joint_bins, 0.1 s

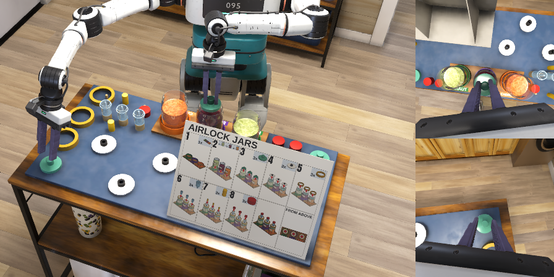R joints 87 52 -83 48 -103 76 -151, 624 -556 85, 27 -16 -95, -54 -84 -1, 38. L joints 108 3 -90 83 98 -91 79, 455 -59 189, 17 -1 -98, -4 -100 0, 22. Torso joints 377. Base. Camera 1689 -67 1318, -69 0 -73, -4 100 4

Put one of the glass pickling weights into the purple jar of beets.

128 128 128 128 128 128 128 76 126 128 127 129 126 130 129 25 128 128 128 128
